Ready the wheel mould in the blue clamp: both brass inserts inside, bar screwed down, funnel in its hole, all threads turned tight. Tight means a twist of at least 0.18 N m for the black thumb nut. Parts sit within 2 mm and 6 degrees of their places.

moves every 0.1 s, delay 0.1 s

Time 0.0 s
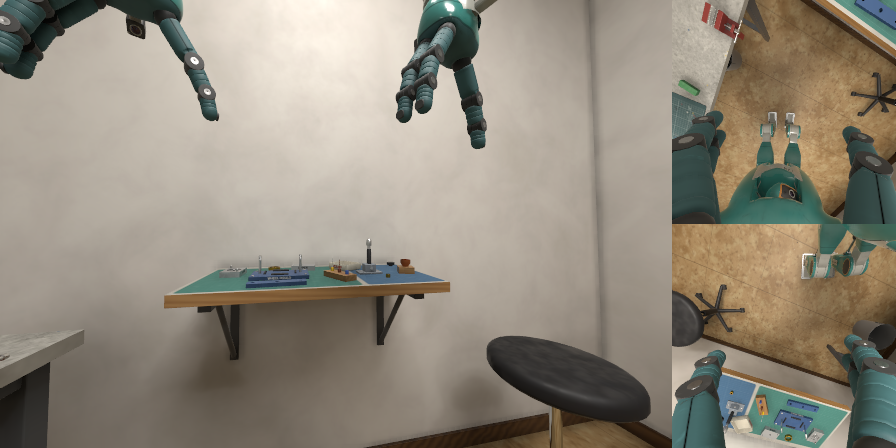C498 R536467318500600501418500442126t500425646i512574647m488574647e605427294 L447461308501600500582499558126t500575645i512426647m488426647e411422245 E465498

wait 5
Re501497501 Le499497500
hold
R500501500e501496501 Le499497499
Re501497501
hold
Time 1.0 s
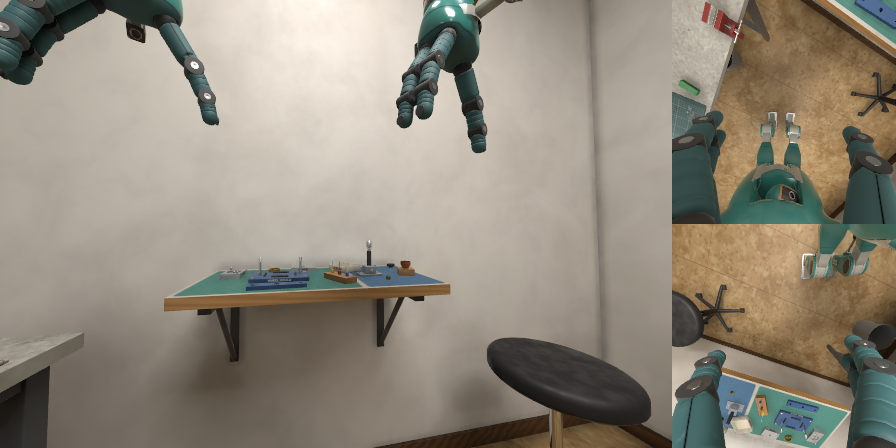C498 R537469318500600501418500442126t500425646i512574647m488574647e606428295 L447463308500600500582500558126t500575645i512426647m488426647e410423245 E465498

Re501496501 Le499496499
Re502494501 L500501500e499494499
Le499494499
Re501494501 Le498496500
R500500501e501493501 Le498495499
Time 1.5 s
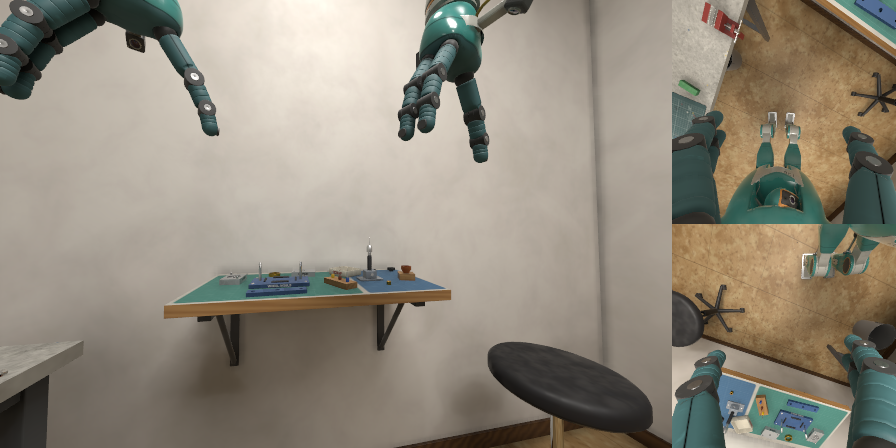C498 R537473317500600501418500442126t500425646i512574647m488574647e607429295 L447467308500600500582500558126t500575645i512426647m488426647e410424244 E465498

Re502493501 Le499493499
R500501500e502494502 Le499494499
Re502493501 Le499494499
Re502492501 Le499493499
Re502492502 Le500492499
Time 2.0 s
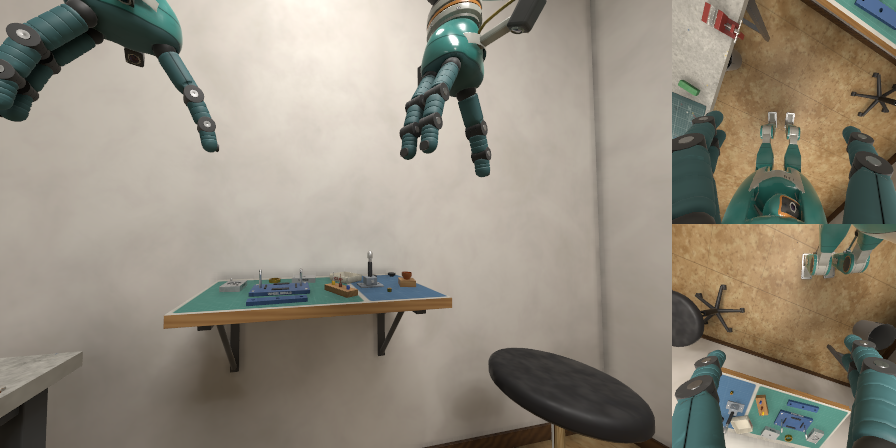C498 R537478317500600501418500442126t500425646i512574647m488574647e608430295 L448472307500600500581500558126t500575645i512426647m488426647e410426243 E465498

Re501492502 Le500492499
Re501492502 L500501500e500493499
Re502492502 Le500493499
Re502492503 Le500492499
Re501492503 Le501492499
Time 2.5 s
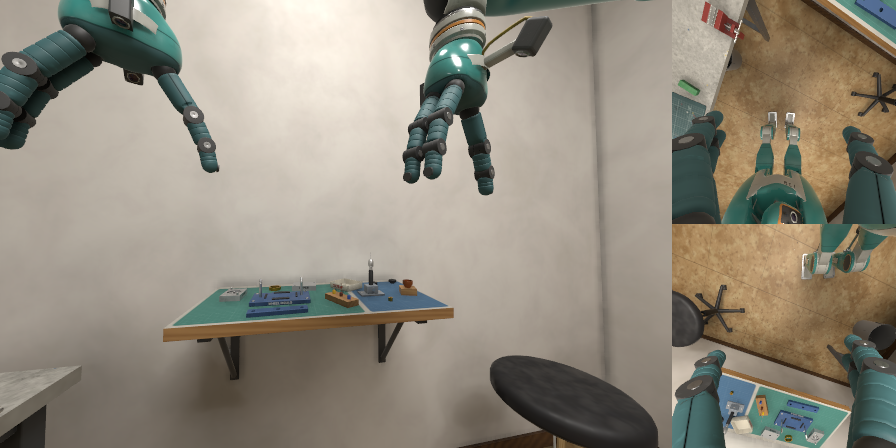C498 R538485316500600501418500442126t500425646i512574647m488574647e609432295 L448479306500600500581500558126t500575645i512426647m488426647e410428242 E465498

Re501493504 Le501491498
Re501494505 Le501492498
Re501495505 Le502492498
Re501496505 Le502492499
R501500501e501497506 Le502492498
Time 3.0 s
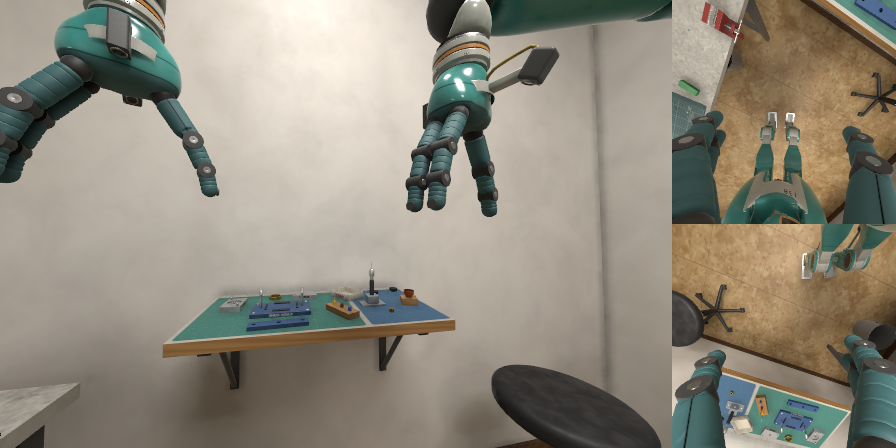C498 R538492316500600501418500442126t500425646i512574647m488574647e611436297 L449486306500600500582500558126t500575645i512426647m488426647e412431240 E465498

Re501497505 Le503492498
R500500500e500495503 Le503493498
Re499489499 Le503494498
Re498482495 Le503494498
Re497477491 Le504494498
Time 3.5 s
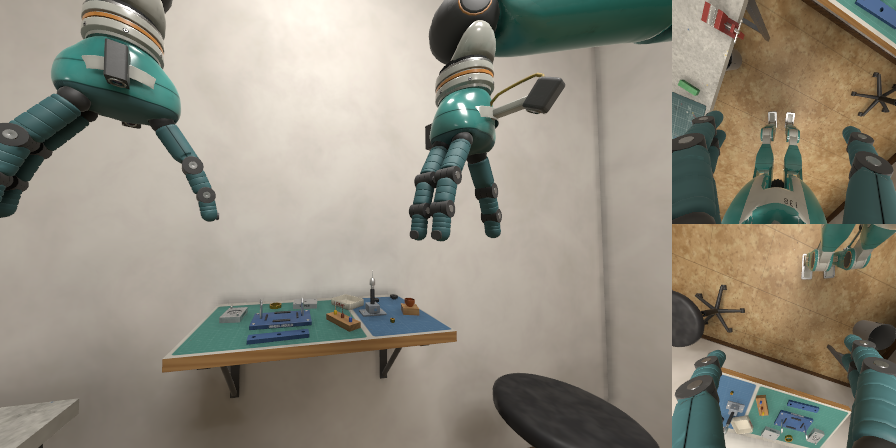C498 R539500315500600501418500442126t500425646i512574647m488574647e611439297 L449494305500600500582500558126t500575645i512426647m488426647e414435238 E465498

Re495478491
R499500500e495481492
Re495482493 L500499500e504495498
Re495483494 Le505494498
Re496485494
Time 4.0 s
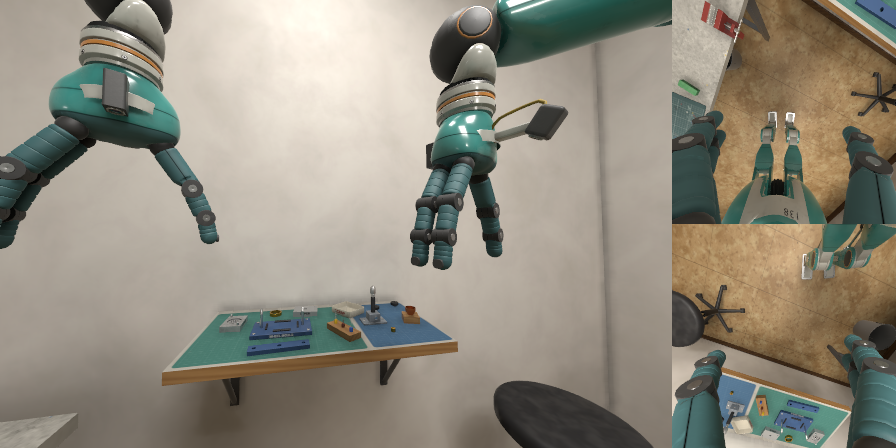C498 R539505315500600501418501442126t500425646i512574647m488574647e609435293 L449499304500600500581500558126t500575645i512426647m488426647e416438237 E465498

Re495487495
hold
R499499500e497492496
Re496492497
L501497500
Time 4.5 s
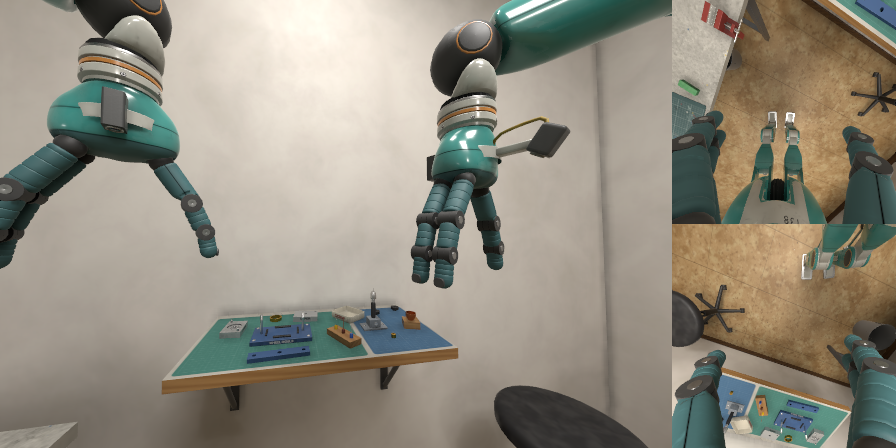C499 R539509314500600501418501442126t500425646i512574647m488574647e607431289 L449503304500600500581500558126t500575645i512426647m488426647e418440236 E465498

Re498495498
L500500500
hold
hold
hold
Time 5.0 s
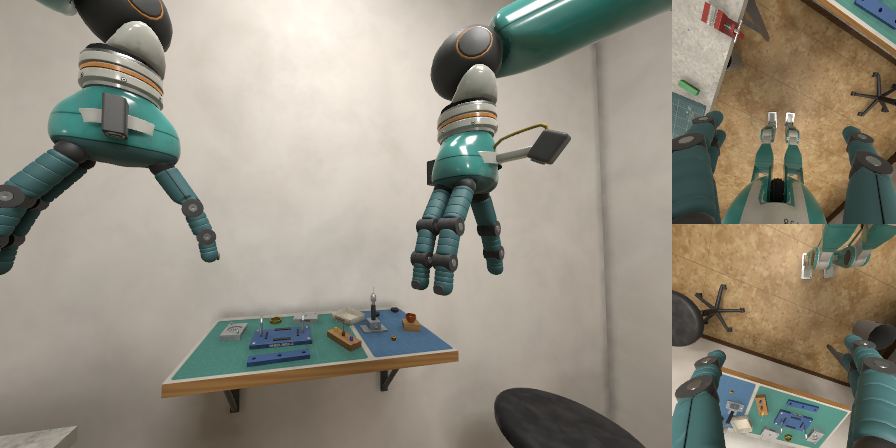C498 R539510314500600501418500442126t500425646i512574647m488574647e606431289 L450504304500600500582500558126t500575645i512426647m488426647e419441236 E465498

hold
E500509
hold
hold
hold
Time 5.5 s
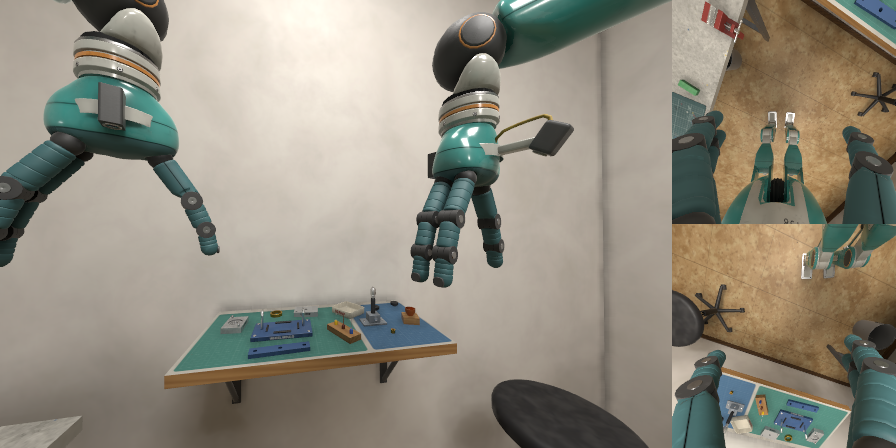C500 R539509314500600501418500442126t500425646i512574647m488574647e606430289 L450504304500600500582500558126t500575645i512426647m488426647e419440236 E465500

hold
hold
B502500499
B507498496
B516495491
B525492486
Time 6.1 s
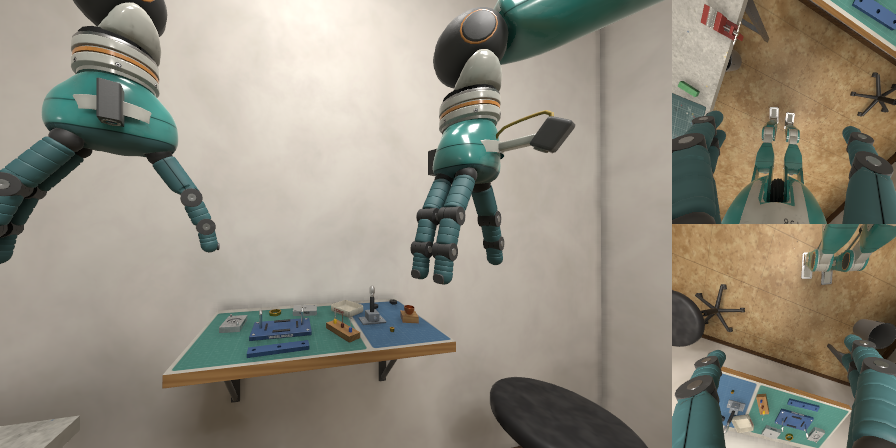C500 R539509314500600501418501442126t500425646i512574647m488574647e606430290 L450503304500600501582499558126t500575645i512426647m488426647e418440237 E465500

B534490481
B542488477
B549485473
B554483470
B558481467
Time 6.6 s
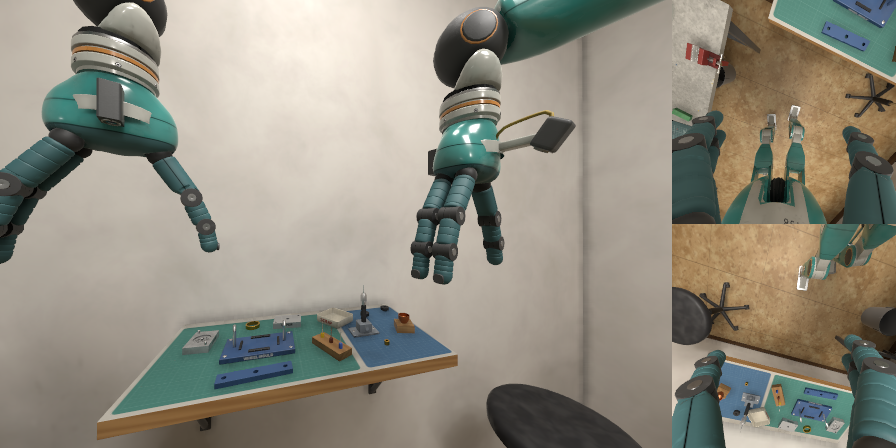C500 R539509314500600501418501442126t500425646i512574647m488574647e607430289 L450503304500600500582499558126t500575645i512426647m488426647e419440236 E465500

B562480465
B564480464
B565480463
B565480463
B564480464
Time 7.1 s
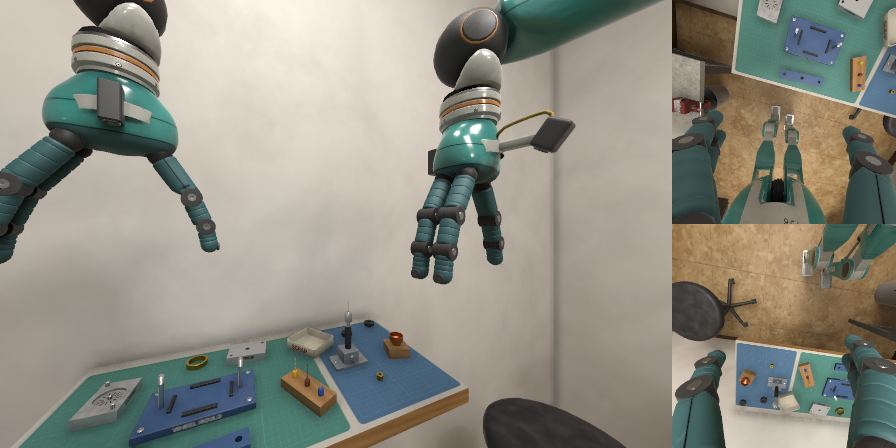C500 R539509314500600501418500442126t500425646i512574647m488574647e607430289 L450503304500600500582500558126t500575645i512426647m488426647e419440236 E465500

B561480466
B556482469
B550484471
B544486475
B538489479
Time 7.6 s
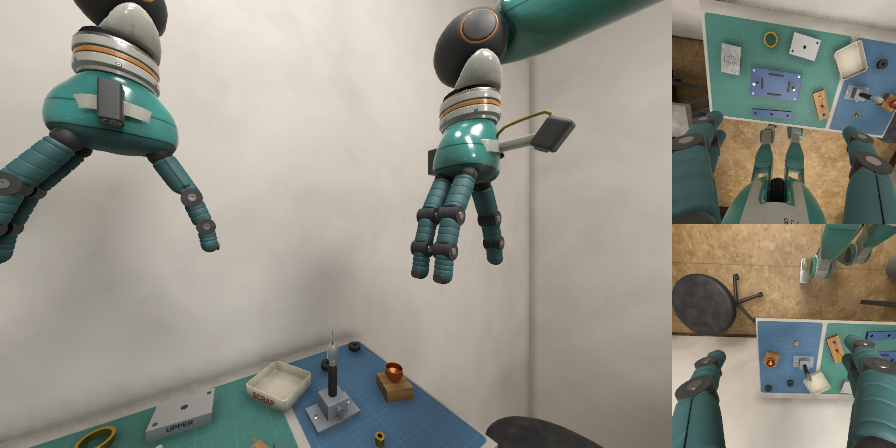C500 R539509314500600501418500442126t500425646i512574647m488574647e607430288 L450503304500600500582500558126t500575645i512426647m488426647e419440236 E465500

L500500499 B531491483
B523493487
B513496492
hold
hold
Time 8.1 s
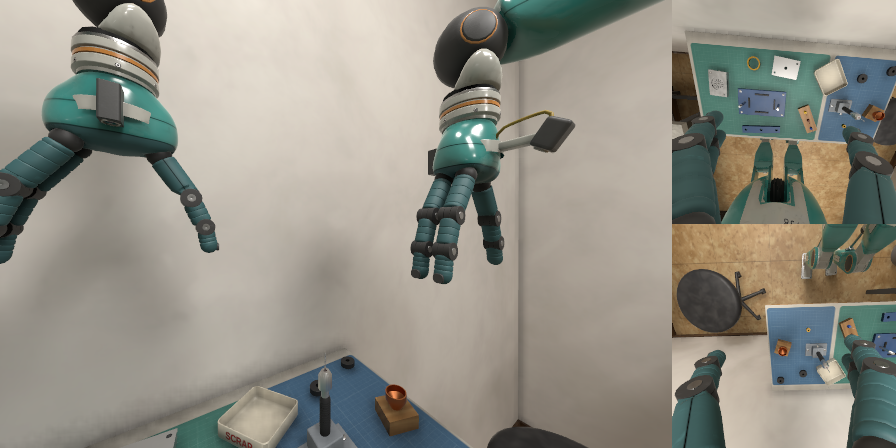C500 R539509314500600501418500442126t500425646i512574647m488574647e607430288 L450504304500600500582500558126t500575645i512426647m488426647e419440235 E465500

hold
hold
hold
hold
hold
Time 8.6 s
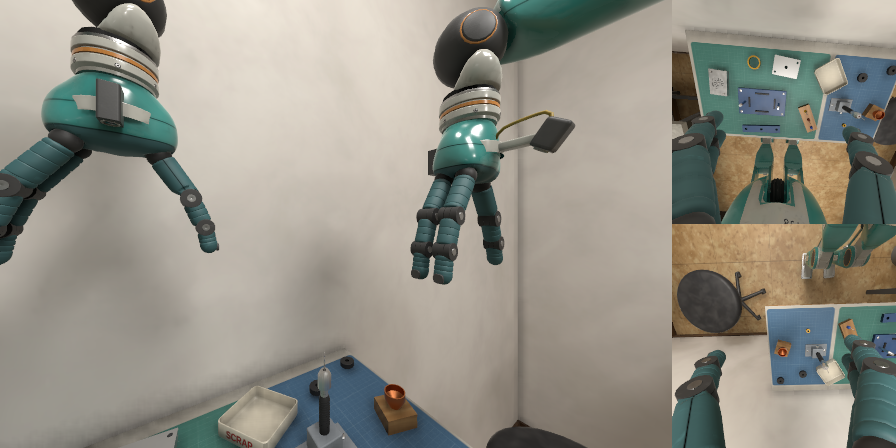C500 R539509314500600501418500442126t500425646i512574647m488574647e607430288 L449504304500600500582500558126t500575645i512426647m488426647e419440236 E465500

hold
E509510
E530535
E560568
E586598
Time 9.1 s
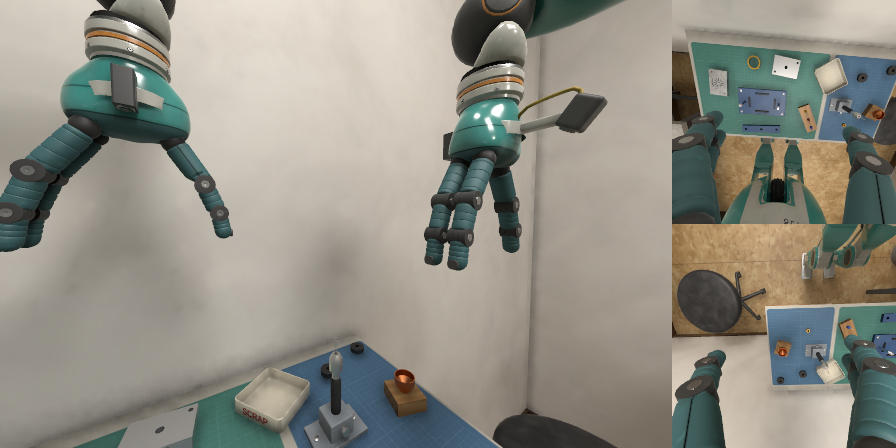C505 R545507311500600501415500448126t500425646i512574647m488574647e611429281 L455502307500600500585500552126t500575645i512426647m488426647e419438241 E469504

E601614
E599612
E581592
E552560
hold
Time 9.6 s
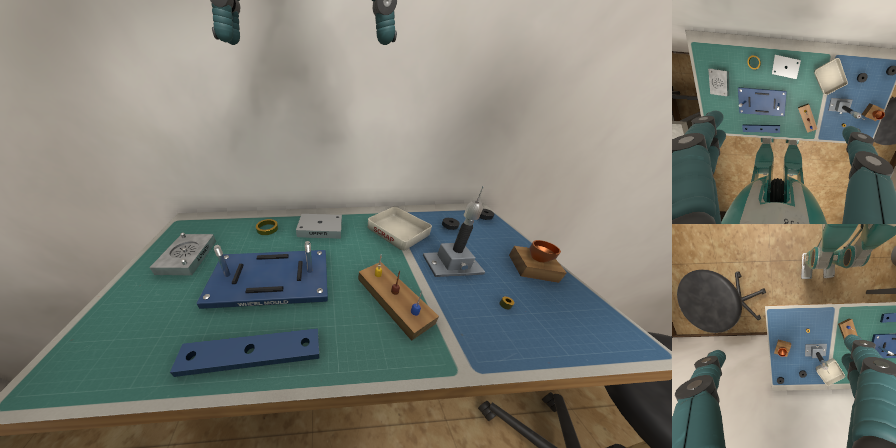C538 R580494280500600501400500497126t500425646i512574647m488574647e623415222 L500489321500600500600500503126t500575645i512426647m488426647e437425281 E498538

hold
hold
hold
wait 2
L493507500t500497500i500503500m500503500
L485516501t500488500i500512500m500512500
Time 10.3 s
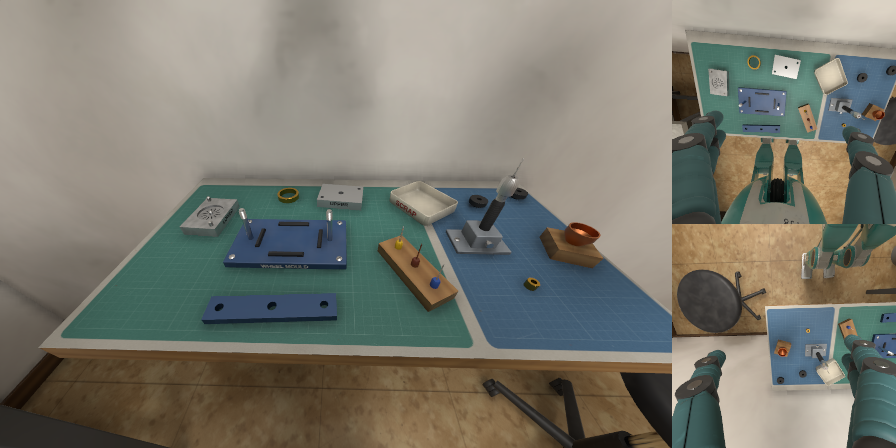C541 R582493278500600501400500500126t500425646i512574647m488574647e622415218 L503488321500600500600500500126t500575645i512426647m488426647e437425284 E500540

L474526502500501500500t500488500i500512500m500512500
L467533502500502500500t500490500i500511500m500511500
L462537502500502500500t500493500i500511500m500511500
L461539502500503501500t500494500i500511500m500511500
L460540502500503501500t500494500i500511500m500511500
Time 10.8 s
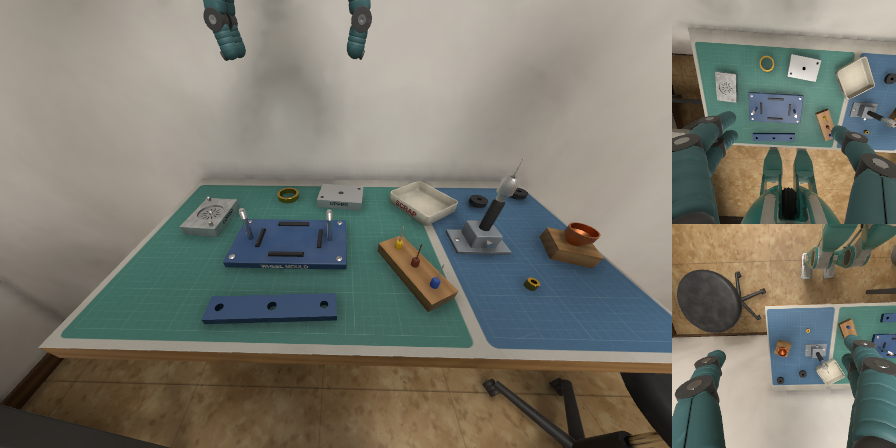C541 R582493278500600501400500500126t500425646i512574647m488574647e622415218 L486505323500600500600500497100t500560646i512443647m488443647e422432285 E500540

L459540503500502501500t500494500i500511500m500511500e472516497
L459540503500502500500t500493500i500504500m500504500e474516496
L461540502500503500500t500492500i500504500m500504500
L461539502500503501500t500491500i500504500m500504500
L463538502t500500499i500503500m500503500
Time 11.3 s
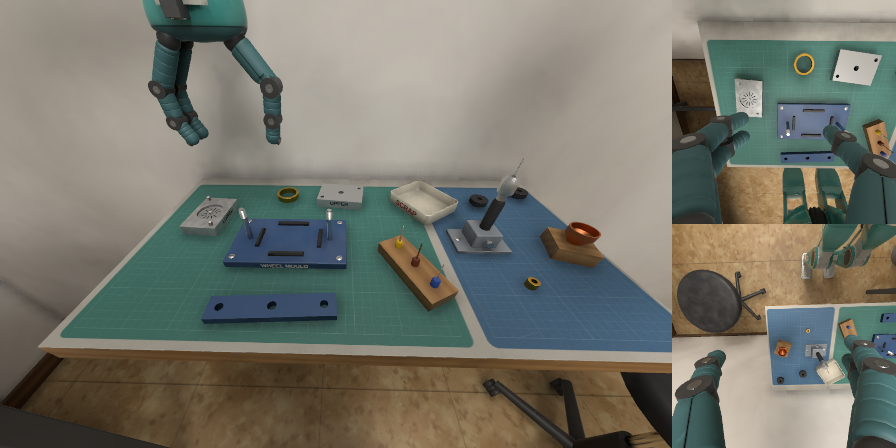C541 R582493278500600501400500500126t500425646i512574647m488574647e623415218 L466524324499600500600501493081t500551646i512453647m488453647e410440283 E500540

L469534502500501500500t500488499i500513499m500513499
L476528502500501500500t500498500i500501500m500501500
L485521501t500497500
L492515501
L497507501
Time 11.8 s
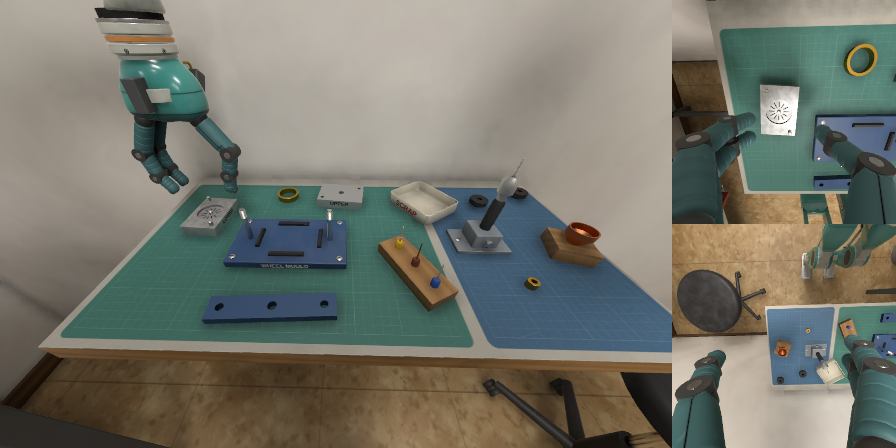C541 R582493278500600501400500500126t500425646i512574647m488574647e623415218 L451542325498600500600502490068t500544646i512459647m488459647e402450281 E500540

L500502500
hold
hold
hold
L499508501
L498516502
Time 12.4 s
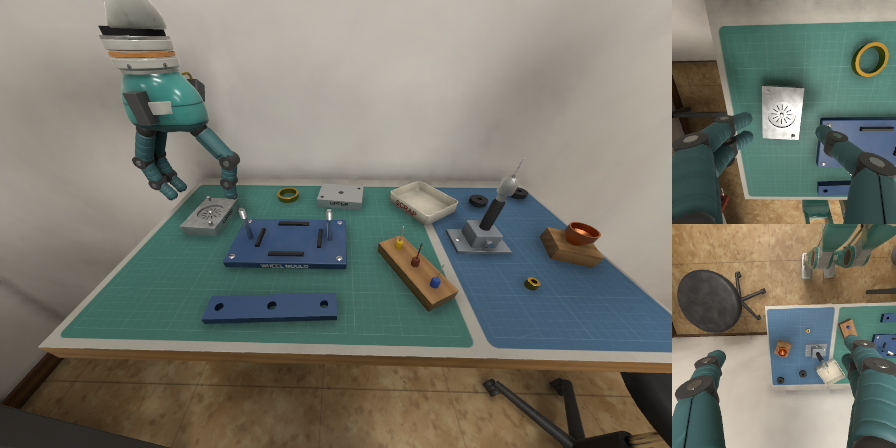C541 R582493278500600501400500500126t500425646i512574647m488574647e622415218 L450544325498600500600502490070t500544646i512457647m488457647e402450281 E500540

L498521501
L498520501e504509503
L499516501
L500511500
L500506500
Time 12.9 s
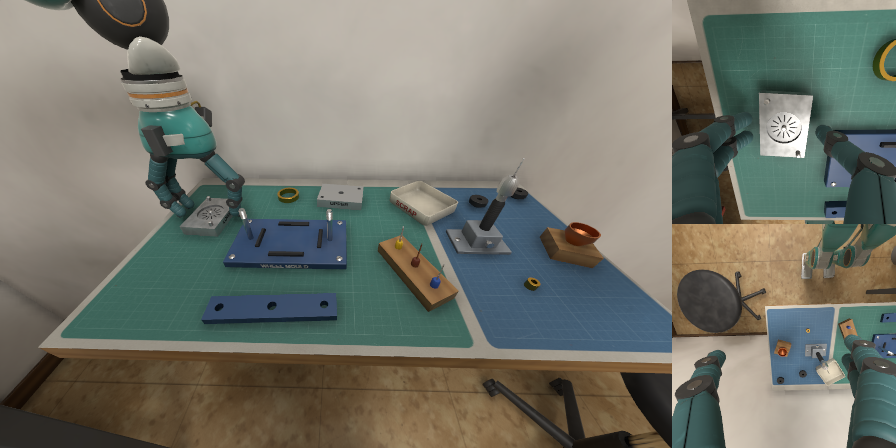C541 R582493278500600501400500500126t500425646i512574647m488574647e622415218 L450553326498600500600502490070t500544646i512457647m488457647e404455283 E500540

hold
hold
Lt500496500i500504500m500504500
Lt500495500i500505500m500505500
hold
Lt500495500i500505500m500505500
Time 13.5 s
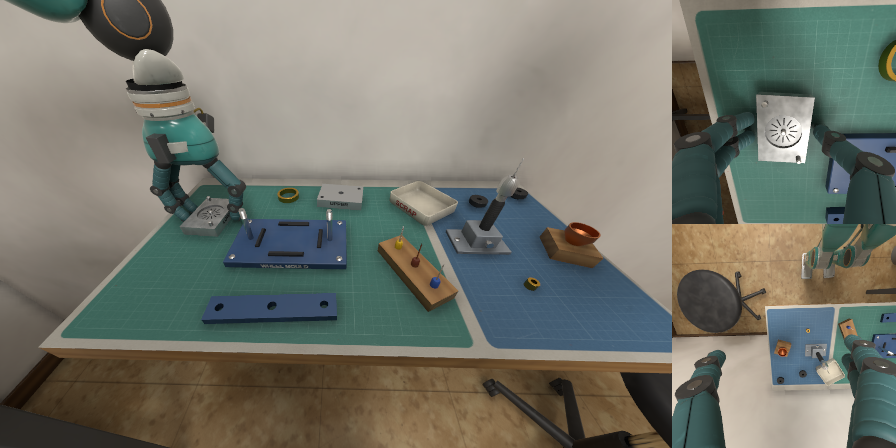C541 R582493278500600501400500500126t500425646i512574647m488574647e622415218 L450555326498600500600502490062t500540646i512461647m488461647e404456283 E500540

Lt500495500i500505500m500505500
Lt500495500i500505500m500505500
Lt500495500i500505500m500505500
Lt500499500i500501500m500501500
Lt500491499i500506499m500506499
Lt500483496i500512497m500512497
Lt500477493i500518496m500518496
hold
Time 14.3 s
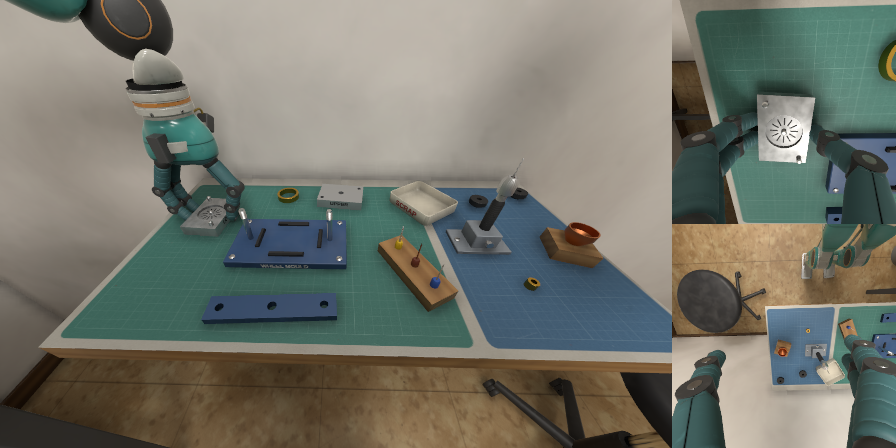C541 R582493278500600501400500500126t500425646i512574647m488574647e622415218 L449555326498600500600502490051t500534646i512466647m488466647e404456283 E500540

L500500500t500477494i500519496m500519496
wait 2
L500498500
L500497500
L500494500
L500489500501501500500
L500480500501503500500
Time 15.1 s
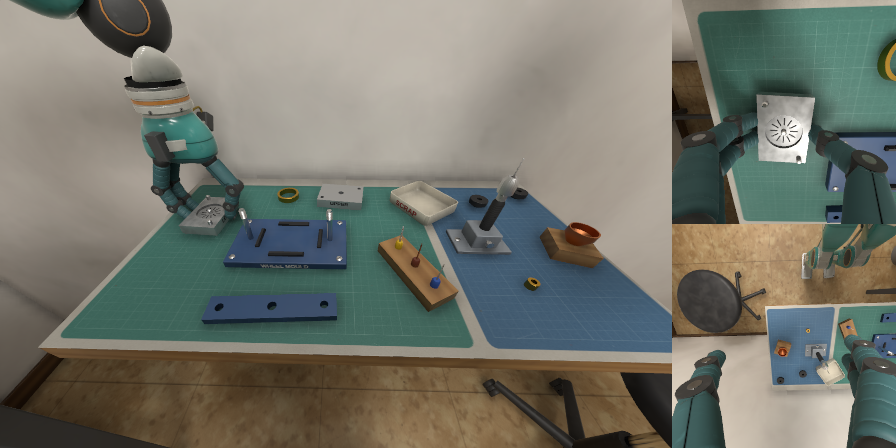C541 R582493278500600501400500500126t500425646i512574647m488574647e622415218 L449553326498600500599502490050t500534645i512467647m488467647e403455282 E500540

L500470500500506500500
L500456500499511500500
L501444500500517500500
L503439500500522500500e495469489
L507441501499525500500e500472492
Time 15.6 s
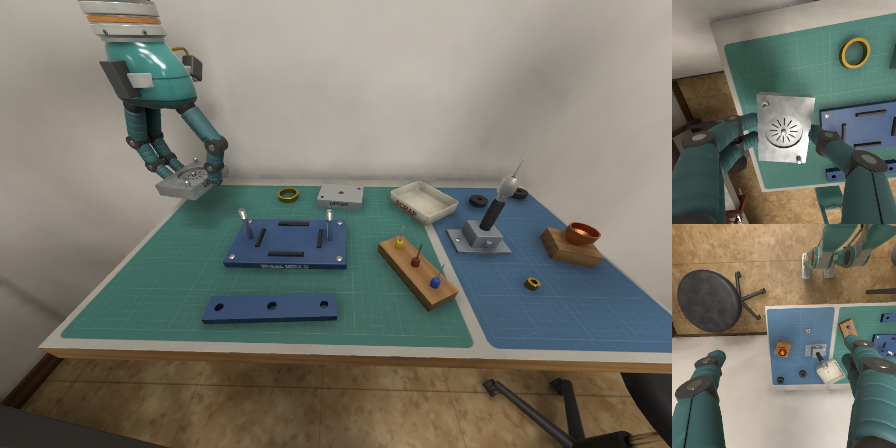C541 R582493278500600501400500500126t500425646i512574647m488574647e622415218 L450534326499600501596502473050t500534645i512467647m488467647e400445279 E500540

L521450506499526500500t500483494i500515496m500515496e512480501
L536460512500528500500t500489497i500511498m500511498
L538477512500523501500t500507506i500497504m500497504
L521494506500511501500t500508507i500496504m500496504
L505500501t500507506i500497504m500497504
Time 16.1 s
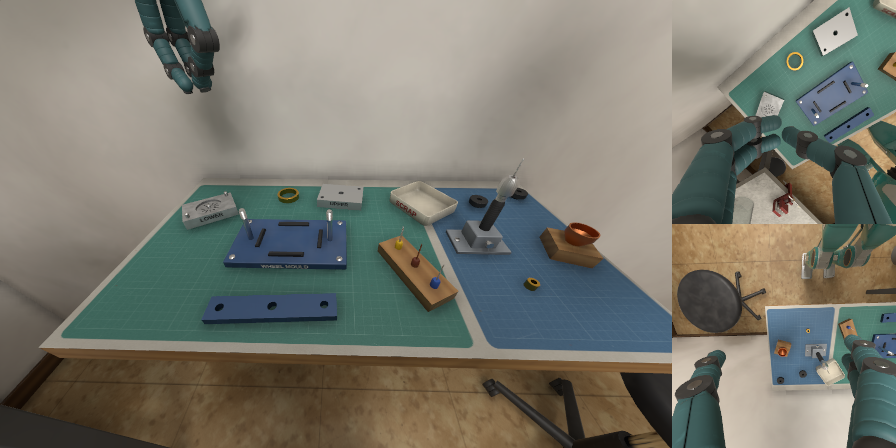C541 R582493278500600501400500500126t500425646i512574647m488574647e622415218 L464510330498600501572502431007t500511642i512487644m488487644e409436281 E500540

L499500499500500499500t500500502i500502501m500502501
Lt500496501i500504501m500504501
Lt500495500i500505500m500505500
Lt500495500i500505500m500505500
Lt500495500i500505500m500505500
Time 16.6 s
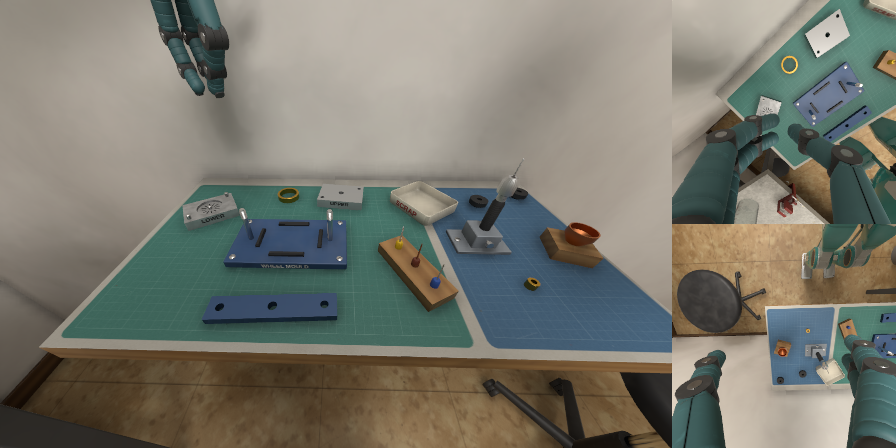C541 R582493278500600501400500500126t500425646i512574647m488574647e622415218 L464510330499600501572502430006t500511646i512488647m488488647e409436281 E500540

Lt500502500i500498500m500498500
L496507500500501500500t500513500i500488500m500488500
L492516500500503500500t500522500i500479500m500479500
L486527500500507500500t500527500i500474500m500474500
L480538500500510500500t500525500i500475500m500476500
